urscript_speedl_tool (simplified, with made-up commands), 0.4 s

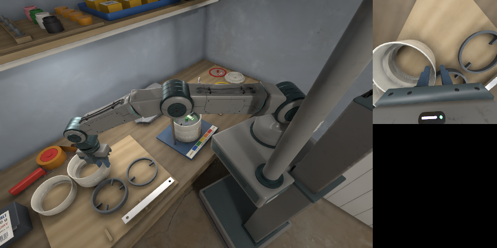R -377 651 386, 1 100 -1, 100 -1 -4, 26. Base. Camera 736, -2 73 69, 100 3 0

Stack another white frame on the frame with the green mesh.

speedl(in_tool([-0.001, -0.001, -0.001, 0.00, 0.00, 0.00]), a=5)
rq_move(255)
set_base([0.000, 0.000, 0.000])
